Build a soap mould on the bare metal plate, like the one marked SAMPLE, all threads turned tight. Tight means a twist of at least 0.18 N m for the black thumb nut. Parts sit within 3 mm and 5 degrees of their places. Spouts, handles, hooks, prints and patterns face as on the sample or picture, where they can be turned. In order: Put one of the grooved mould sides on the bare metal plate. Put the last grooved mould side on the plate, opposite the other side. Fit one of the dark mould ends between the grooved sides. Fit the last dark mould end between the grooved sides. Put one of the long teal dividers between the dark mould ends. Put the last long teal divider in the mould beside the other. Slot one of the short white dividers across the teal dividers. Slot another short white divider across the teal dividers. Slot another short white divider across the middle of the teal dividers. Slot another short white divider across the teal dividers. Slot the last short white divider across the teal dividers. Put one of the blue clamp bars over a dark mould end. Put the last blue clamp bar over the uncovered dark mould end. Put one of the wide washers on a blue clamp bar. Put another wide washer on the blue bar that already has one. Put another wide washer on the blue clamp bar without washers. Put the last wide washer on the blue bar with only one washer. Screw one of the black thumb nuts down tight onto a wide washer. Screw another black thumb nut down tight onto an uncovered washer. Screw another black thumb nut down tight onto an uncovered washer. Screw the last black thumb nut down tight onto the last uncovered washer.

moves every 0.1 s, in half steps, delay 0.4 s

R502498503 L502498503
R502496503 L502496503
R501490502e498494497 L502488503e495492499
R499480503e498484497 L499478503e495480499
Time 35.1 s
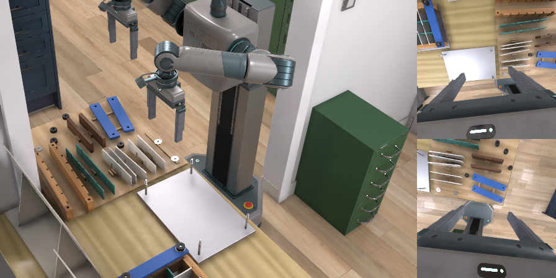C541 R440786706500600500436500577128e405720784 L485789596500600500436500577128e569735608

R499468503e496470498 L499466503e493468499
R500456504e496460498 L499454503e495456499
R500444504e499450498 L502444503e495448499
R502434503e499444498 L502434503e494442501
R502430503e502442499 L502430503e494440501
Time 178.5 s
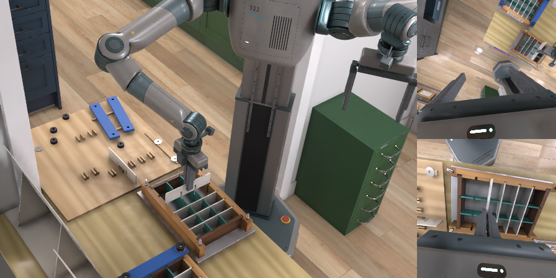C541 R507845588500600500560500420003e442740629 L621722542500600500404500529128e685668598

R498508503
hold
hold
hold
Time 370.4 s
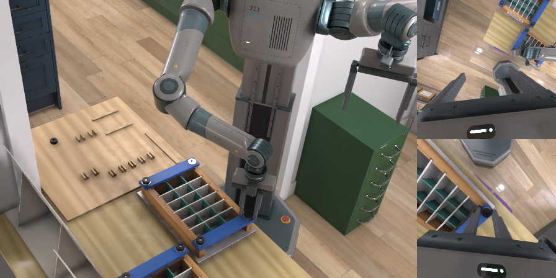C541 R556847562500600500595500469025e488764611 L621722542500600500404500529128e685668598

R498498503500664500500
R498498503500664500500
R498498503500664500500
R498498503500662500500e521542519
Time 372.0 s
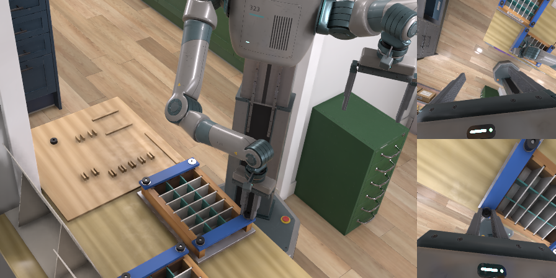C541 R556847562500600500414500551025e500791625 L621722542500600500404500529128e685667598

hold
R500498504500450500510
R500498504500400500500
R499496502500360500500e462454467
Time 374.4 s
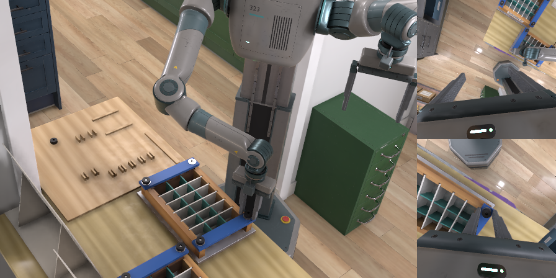C541 R556847562500600500588500452035e488764611 L621722542500600500404500529128e685668598

R498498503498662499492
R498498503500662500500e512538516
R498498503500664500500
R498498503500662500500
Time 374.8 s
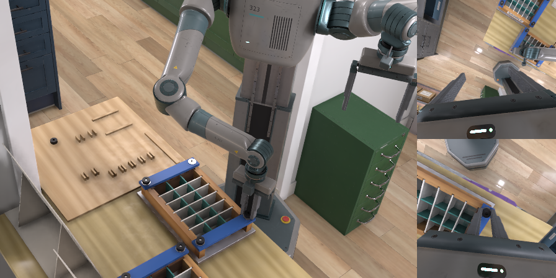C541 R556847562500600500578500438024e488766612 L621722542500600500404500529128e685668598

R498498503500664500500
R498498503500662500500
R498498503500664500500
R498498503500662500500e527542522
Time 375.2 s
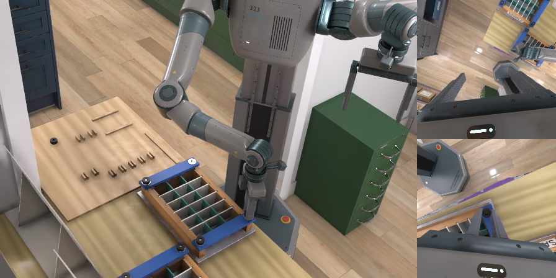C541 R556847562500600500502500400024e489772615 L621722542500600500404500529128e685668598

R498498503500664500500
R498498503500662500500
R500498504500664500500
R500498504500662500500e541542526
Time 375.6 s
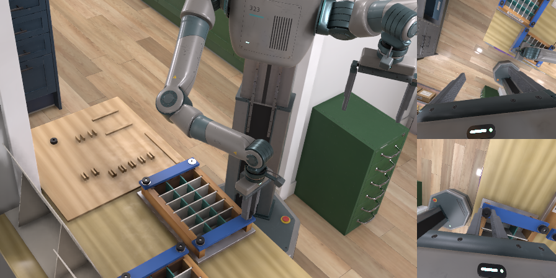C541 R556847562500600500423500436024e492780618 L621722542500600500404500529128e685668598

R500498504500660500500
R500498504500622500500
R500498504500574500500
hold
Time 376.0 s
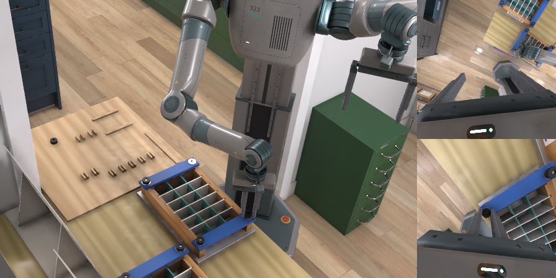C541 R556847562500600500402500520024e496787623 L621722542500600500404500529128e685668598

hold
hold
hold
R500498504500452500510
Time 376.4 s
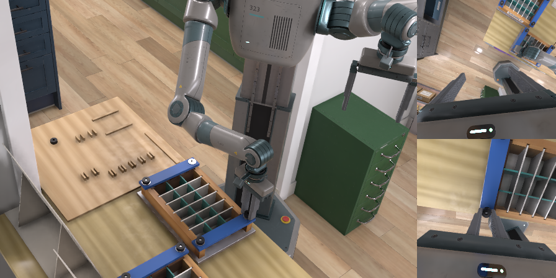C541 R556847562500600500440500580024e502793627 L621722542500600500404500529128e685668598

R500498504500402500500
R500498504500360500500
R499498502500344500500e462448465
R496498502500338500500
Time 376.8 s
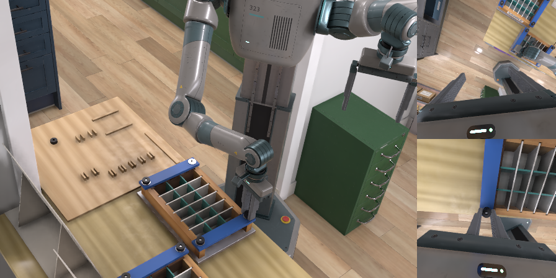C541 R556847562500600500443500582024e502793627 L621722542500600500404500529128e685668598

R497498501500338500500
R498498503502338501500
R498498503502338501500
R498496503500338500500
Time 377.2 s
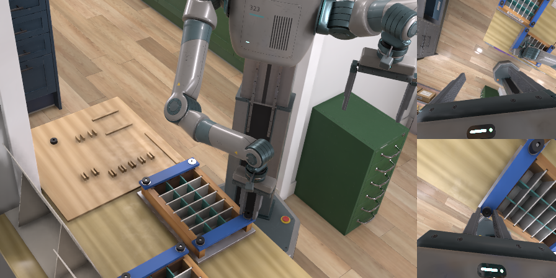C541 R557847562500600499406500535034e498789624 L621722542500600500404500529128e685668598

R498496503501336498500
R499496502501336498500
R499498502501338498500e489450475
R499498502500338500500
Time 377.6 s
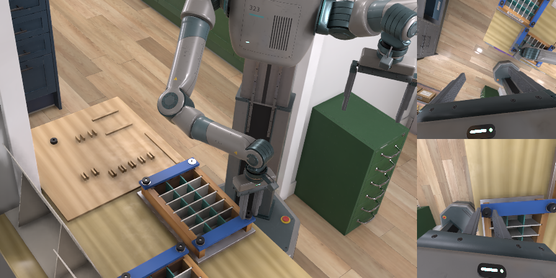C541 R556847562499600500414499449034e493781619 L621722542500600500404500529128e685668598

R498498503500338500500
R498498503500338500500
R498498503500338500500
R498496503500340500500
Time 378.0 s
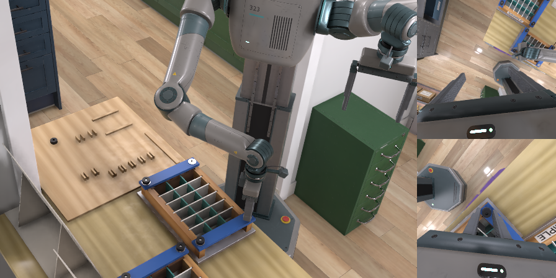C541 R557847562500600500475500403034e490774615 L621722542500600500404500529128e685668598

R498498503500352500500
R499496502501428498500
R499498502501522498484e503502499
R499498502500600500500
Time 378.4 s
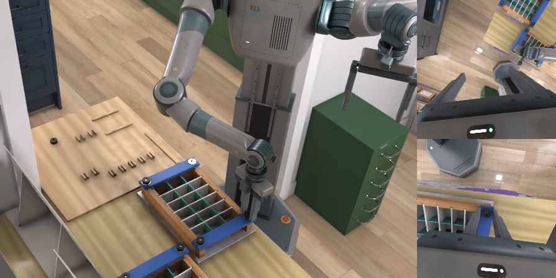C541 R556847562500600500568500427034e488767612 L621722542500600500404500529128e685668598

R498498503500642500500
R498498503500656500500
R498498503498662499500
R498498503500662500492
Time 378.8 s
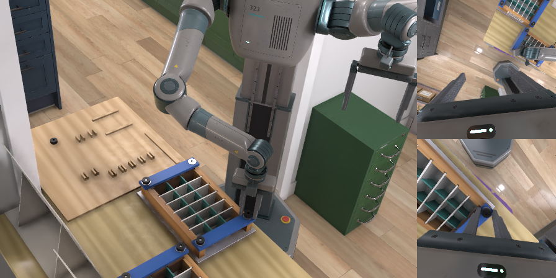C541 R556847562500600500595500469029e488764611 L621722542500600500404500529128e685668598

R498498503500662500500
R498498503500662500500e518538517
R498498503500664500500
R498498503500664500500
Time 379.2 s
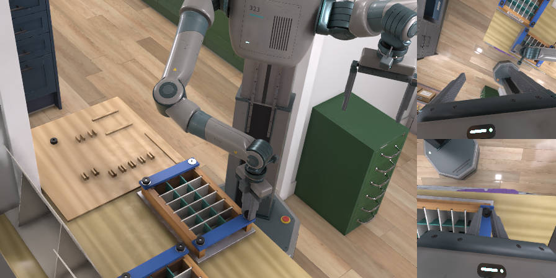C541 R556847562500600500544500410025e488769613 L621722542500600500404500529128e685668598

R498498503500664500500
R498498503500662500500
R498498503500662500500e529542521
R498498503500662500500
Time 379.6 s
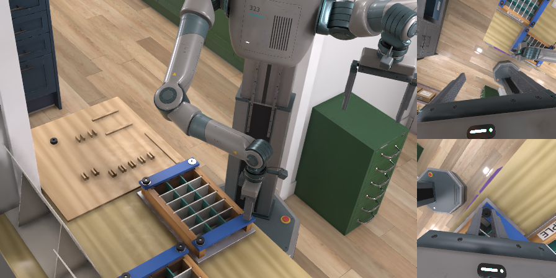C541 R556847562500600500458500409025e490776616 L621722542500600500404500529128e685668598

R498498503500664500500
R498498503500664500500
R498498503500660500500
R498498503500622500500
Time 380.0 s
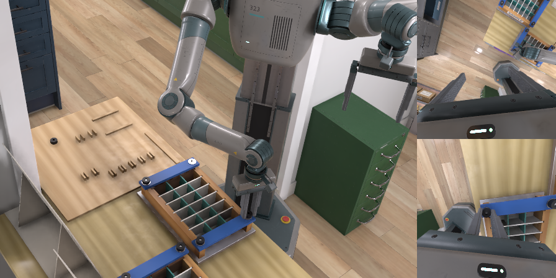C541 R556847562500600500403500475025e494783620 L621722542500600500404500529128e685668598

R498498503500574500500
hold
hold
hold
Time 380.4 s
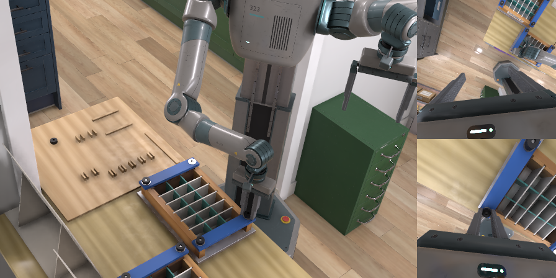C541 R556847562500600500420500560025e499791625 L621722542500600500404500529128e685668598

hold
R498498503500450500510e484480484
R498498503500402500500
R499498502500360500500
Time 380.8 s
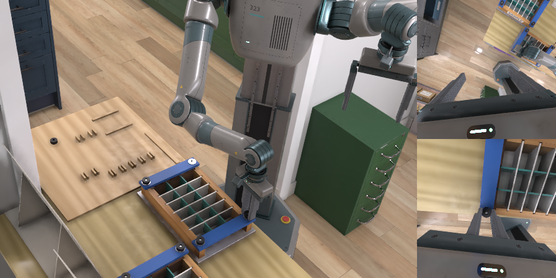C541 R556847562500600500443500582025e502793627 L621722542500600500404500529128e685668598

R501498503500344500500
R498498503500340500500e466446467
R498498503501338498500
R498496503501338498500
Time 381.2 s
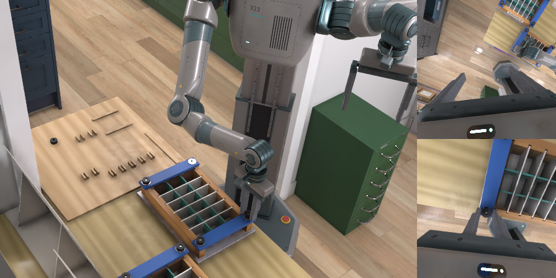C541 R556847562499600500428500570035e500792626 L621722542500600500404500529128e685668598

R498498503501338498500
R499498502500338500500
R499498502500338500500
R499498502500338500500
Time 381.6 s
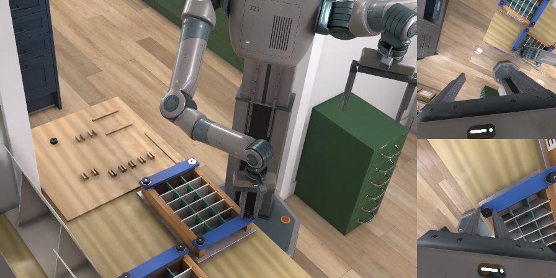C541 R556847562499600500400499491035e494784621 L621722542500600500404500529128e685668598

R498498503500338500500
R498496503500336500500e491454476
R498496503500336500500
R498496503500336500500
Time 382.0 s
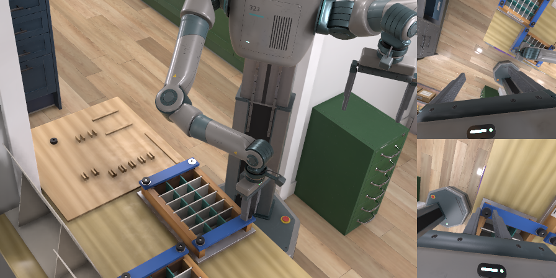C541 R556847562500600500444500417035e491777617 L621722542500600500404500529128e685668598

R498498503501338498500
R499498502501340498500
R498498503500352500500
R499496502500430500500e503480490
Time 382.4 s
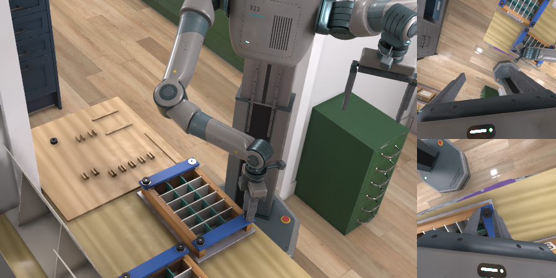C541 R556847562500600500530500405035e489770613 L621722542500600500404500529128e685668598

R500498504500522500484
R499498502500602500500
R499498502500642500500
R499498502500656500500
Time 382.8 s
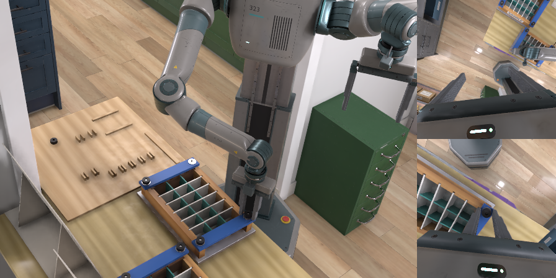C541 R556847562500600500592500462035e488764611 L621722542500600500404500529128e685668598

R498498503500660500492
R498498503500662500500e512536516
R498498503500664500500
R498498503500664500500
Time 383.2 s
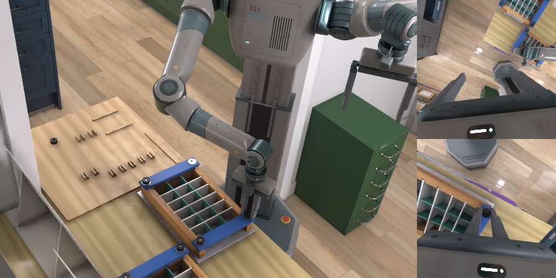C541 R556847562500600500578500438025e488766612 L621722542500600500404500529128e685668598

R498498503500664500500
R498498503500662500500
R498498503500662500500
R498498503500662500500e525542521
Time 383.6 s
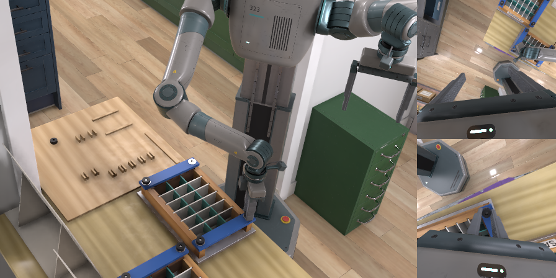C541 R557847562500600500501500400025e489772614 L621722542500600500404500529128e685668598

R498498503500664500500
R498498503500664500500
R500498504500664500500
R500498504500662500500
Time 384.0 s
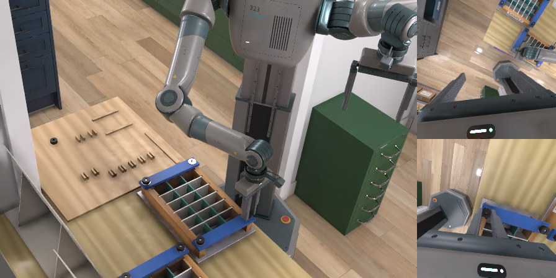C541 R556847562500600500423500436025e492779618 L621722542500600500404500529128e685668598

R500498504500660500500e543540525
R500498504500622500500
R500498504500574500500
hold
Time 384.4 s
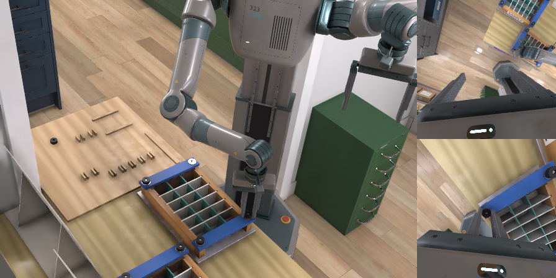C541 R556847562500600500402500520025e496787622 L621722542500600500404500529128e685668598

hold
hold
hold
R500498504500450500510
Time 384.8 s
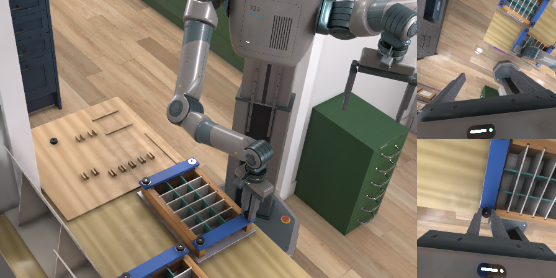C541 R556847562500600500437500577025e501792626 L621722542500600500404500529128e685667598

R500498504500402500500
R499496502500360500500
R496498502500344500500
R497498501501340498500
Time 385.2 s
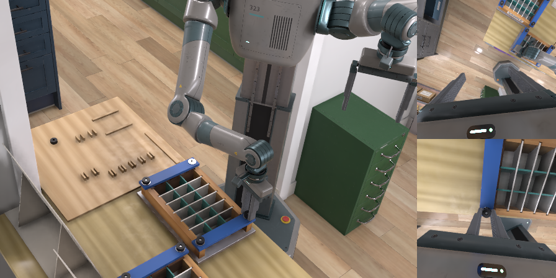C541 R556847562500600500443500582025e501792626 L621722542500600500404500529128e685667598

R498498503501338498500e469446466
R498498503500338500500
R498498503500338500500
R498496503500338500500
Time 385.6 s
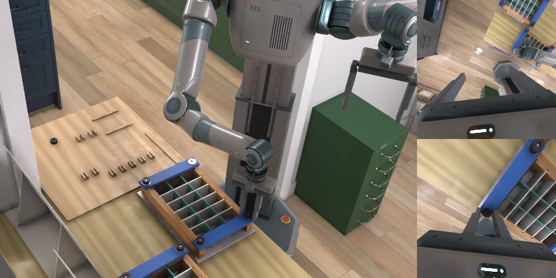C541 R557847562499600499406500535035e497788623 L621722542500600500404500529128e685667598

R498496503500338500500
R498498503500336500500
R498498503500336500500
R498498503500336500500
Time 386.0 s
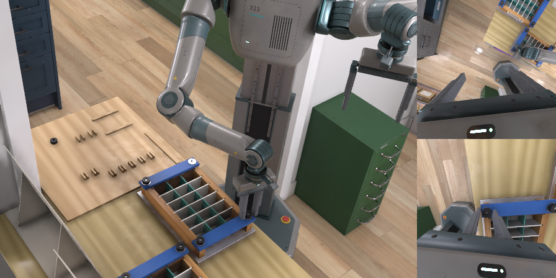C541 R556847562500600499414500449035e492780619 L621722542500600500404500529128e685668598

R499496502500338500500
R499498502500338500500e498456478
R499498502500338500500
R499498502500340500500
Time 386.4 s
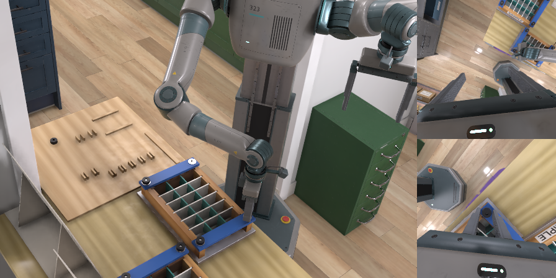C541 R556847562500600500475500403035e489773615 L621722542500600500404500529128e685668598

R498498503500352500500
R498496503500428500500
R498496503501522498484
R498498503500602500500
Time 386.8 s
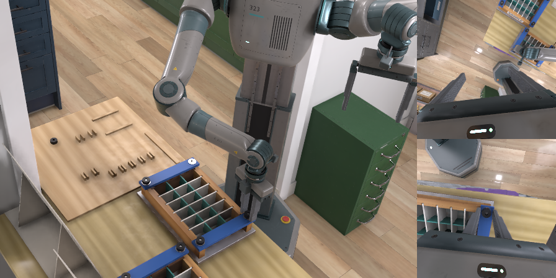C541 R556847562500600500568500427035e488766612 L621722542500600500404500529128e685668598

R498498503500642500500e506528510
R498498503500656500500
R498498503500660500492
R498498503500662500500
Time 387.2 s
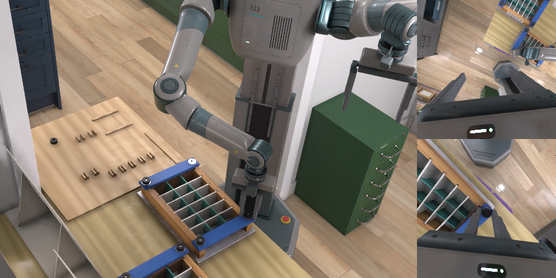C541 R556847562500600500595500469025e488763611 L621722542500600500404500529128e685668598

R498498503500664500500
R498498503500664500500
R498498503500664500500
R498498503500662500500e520538518
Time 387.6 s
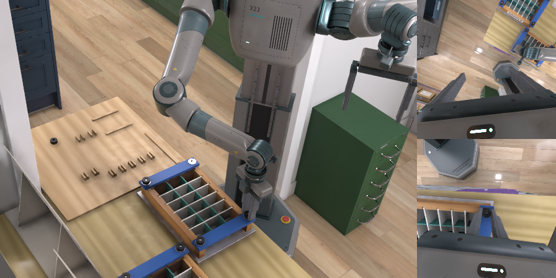C541 R556847562500600500545500410025e488768613 L621722542500600500404500529128e685668598

R498498503500662500500
R498498503500662500500
R498498503500664500500
R498498503500664500500
